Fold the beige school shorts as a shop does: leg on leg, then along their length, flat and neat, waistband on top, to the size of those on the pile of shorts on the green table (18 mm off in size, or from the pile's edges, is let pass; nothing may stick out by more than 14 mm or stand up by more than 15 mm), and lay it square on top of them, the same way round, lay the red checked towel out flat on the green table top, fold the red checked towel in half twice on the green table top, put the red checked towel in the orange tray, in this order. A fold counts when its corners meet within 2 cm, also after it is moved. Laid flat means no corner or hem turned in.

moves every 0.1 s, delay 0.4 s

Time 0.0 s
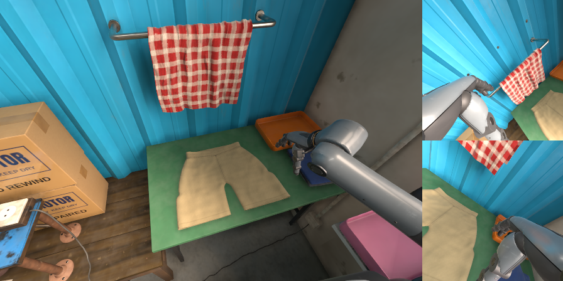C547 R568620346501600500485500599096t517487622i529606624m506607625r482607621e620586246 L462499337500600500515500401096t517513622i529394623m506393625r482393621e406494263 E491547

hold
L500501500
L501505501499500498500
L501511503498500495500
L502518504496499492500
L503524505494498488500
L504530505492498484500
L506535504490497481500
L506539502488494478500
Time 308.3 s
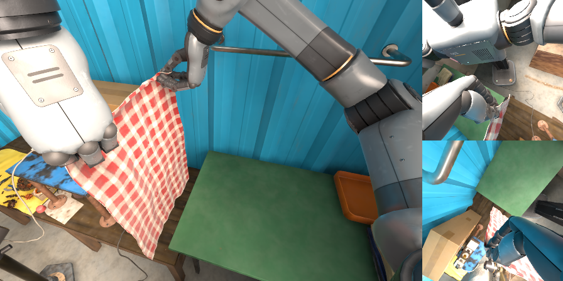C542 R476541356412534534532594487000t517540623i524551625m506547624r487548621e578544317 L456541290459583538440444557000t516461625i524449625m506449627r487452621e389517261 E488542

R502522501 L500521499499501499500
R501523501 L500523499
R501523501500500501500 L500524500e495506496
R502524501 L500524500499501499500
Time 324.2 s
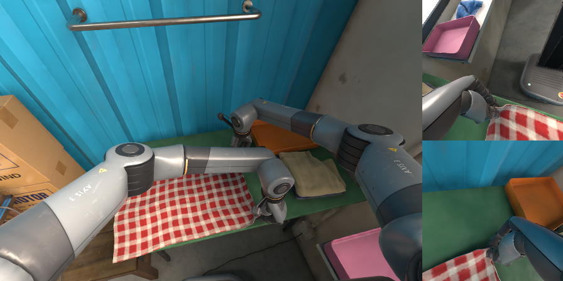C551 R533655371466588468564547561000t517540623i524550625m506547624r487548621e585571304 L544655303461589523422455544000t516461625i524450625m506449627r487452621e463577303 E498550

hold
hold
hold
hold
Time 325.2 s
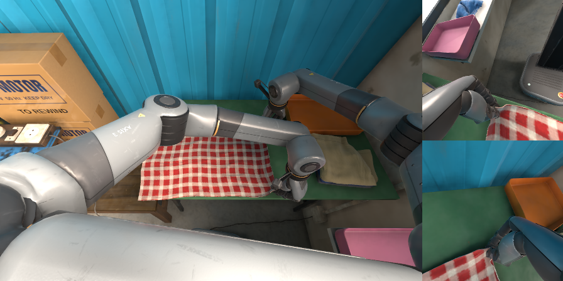C558 R557652366461588474574547549000t517540623i524550625m506547624r487548621e596568291 L557652296465589529432454557000t516461625i524450625m506449627r487452621e477575310 E508558

R511502503 L509502502501500501500
R511502503500500501500 L509501502501500501500
R509501502 L508501503
R508501501 L506501502501500500500
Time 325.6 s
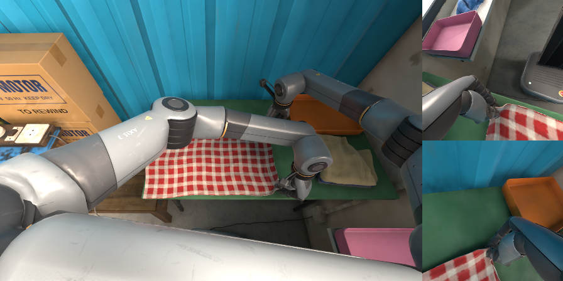C558 R562653367460587473572549549000t516540623i524550625m506547624r487548621e597568291 L561653298463588530432452556000t516461625i524450625m506449627r487452621e481575308 E508558

R504500501500499500500 L503500501
hold
R499500500500500500500 L500500500
hold
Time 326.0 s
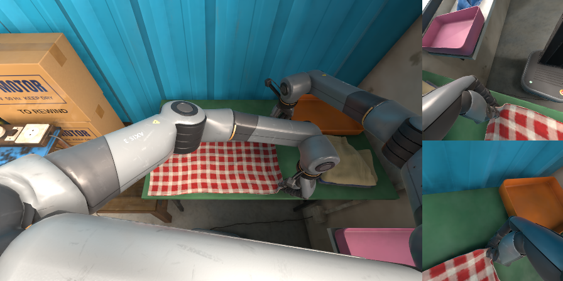C558 R566654368459587472572550549000t516540623i524550625m506547624r487548621e597569290 L564654299462587531433451555000t516461625i524450625m506449627r487452621e485575305 E508558

R500500500
Rt505531484i498480490 L500500500500500501500t505465482i499518491
Rt503521491i499489495m500499498r500505500 Lt503476489i499510495m500506495r500495501
Rt501500498i501507500m500513500r499513500 Lt501498497i501493500m500492498r499486501
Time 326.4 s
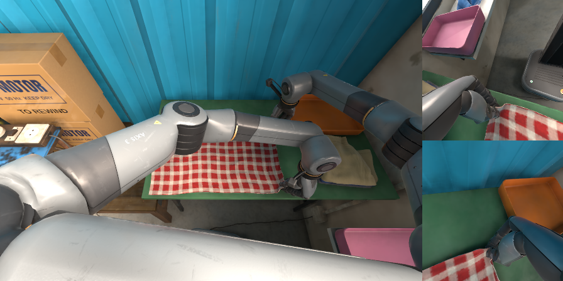C558 R567654368459587472571550549000t516540623i524550625m506547624r487548621e597569290 L565654299462587532433450555000t516461625i524450625m506449627r487452621e487574305 E508558

Rt500485500i502518500m500520502r498521500 Lt500514499i501484501m500486499r498483500
Rt500481501i502518501m500517501 Lt501518500i502481500m500482500r498482500
Rt500483501i502516500m500512500 Lt501517501m500487500r499490499
Rt500493500i501515499m500513499 Lt500507500i501494499m500494499r499495499
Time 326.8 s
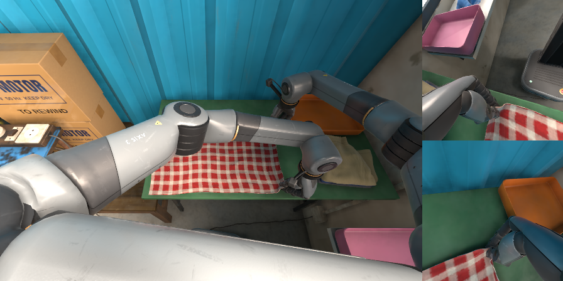C558 R567654368459587472571550549000t516541623i524551625m506548624r487550621e597569290 L565654299461586532433450555000t516460624i524449625m506448626r487450622e487574304 E508558

Rt500499500i501514499m500512500 Li500497500
R502503500499500500500i501512500m500511501 Lm500499500r500499500
R503504500m500510502 Li500497500
Ri501508502 Li500497501
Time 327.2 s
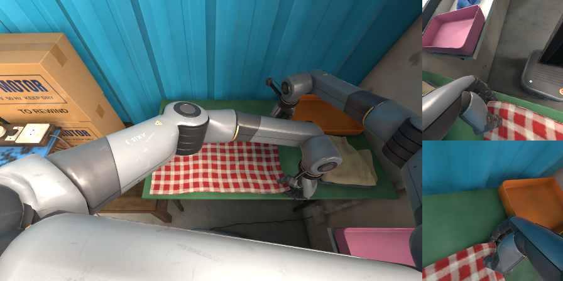C558 R567653369459587472571550549025t517523624i525565624m506565623r485569621e598569290 L565653299461586532433450555029t517476624i525432624m506431625r485431621e487574305 E508558

Rm500507502
Ri501507503m500506503
R503505500501500499500i501506503 L501500500499500498500
R503504500502500497500m500505503 L502500500497500497500
R503504500502500495500m500505502 L502499501497500497500i500497501
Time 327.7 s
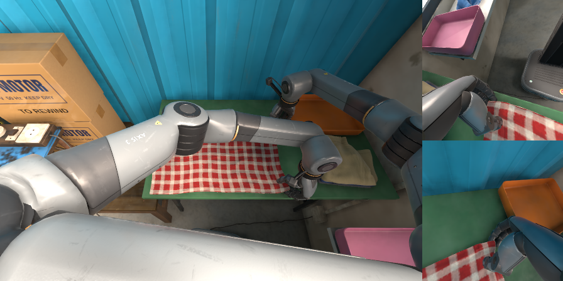C558 R567652369459587472572550549032t517523624i526572623m506572623r485570621e598569291 L565653300461587532433450555030t517477623i526431624m506430624r485430621e487574305 E508558

R503503500502500495500m500504502 L502498501497500497500
R503503500503500496500m500503501 L502499500497500496500i500499500
R503502500503500496500m500502501 L501499500497500496500i500502499
R502502500502500496500i501506501m500501501 L500499500497500497500e494499504
